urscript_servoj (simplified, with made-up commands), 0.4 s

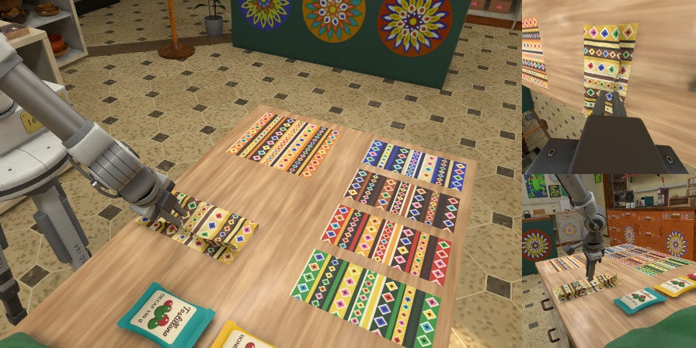R joints 32 55 30 102 7 32 -17, 504 35 786, 2 47 -88, -3 -88 -47, 11. Torso joints 267. Camera 915 -407 1368, -34 70 -63, 90 44 0
servoj([0.5514, 0.9613, 0.5150, 1.7814, 0.1249, 0.5645, -0.2897])
rq_move(218)
set_torso([0.267])

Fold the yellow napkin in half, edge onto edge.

servoj([0.1754, 0.8313, 0.2527, 1.8059, 0.0250, 0.5159, 0.0124])
rq_move(228)
